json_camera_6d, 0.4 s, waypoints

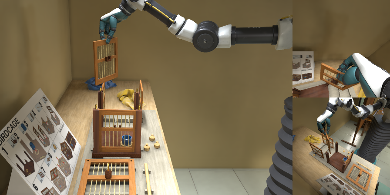R -167 -236 1137, -20 97 11, -86 -23 46, 2, tips 15 37 125, 21 54 126, 4 54 125, -9 40 66, -21 39 59. Base. Camera 621, 5 -94 -34
{"arm": {"position": [-0.167, -0.236, 1.137], "rotation": [-0.474, 0.008, -0.880, -0.858, -0.228, 0.460], "gripper": 0.002, "thumb": [0.015, 0.037, 0.125], "index": [0.021, 0.054, 0.126], "middle": [0.004, 0.054, 0.125], "ring": [-0.009, 0.040, 0.066], "little": [-0.021, 0.039, 0.059]}, "base": [0.000, 0.000, 0.000]}

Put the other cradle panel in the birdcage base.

{"arm": {"position": [-0.165, -0.238, 1.140], "rotation": [-0.538, -0.011, -0.843, -0.815, -0.246, 0.524], "gripper": 0.000, "thumb": [0.014, 0.050, 0.120], "index": [0.021, 0.048, 0.124], "middle": [0.005, 0.047, 0.122], "ring": [-0.009, 0.040, 0.066], "little": [-0.021, 0.039, 0.059]}, "base": [0.000, 0.000, 0.000]}
